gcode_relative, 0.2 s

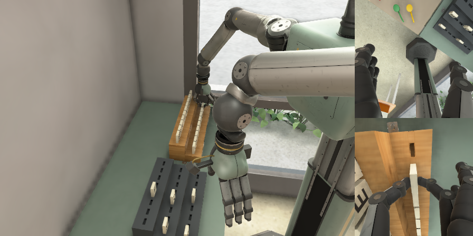R 153 -750 875, -2 0 -100, -87 48 1, 6, tips 0 -12 144, 23 78 145, 0 12 146, -23 78 145. L 478 164 1250, 0 0 -100, 0 -100 0, 126, tips 0 76 145, 23 -74 147, 0 -74 147, -23 -74 147. Base. Camera 712 567 1796, -24 -78 -58, -95 31 -2

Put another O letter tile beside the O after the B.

T1 G91 G1 X-0.1 Y-0.5 Z-4.9 A0.0 B0.0 C0.0 S0.0
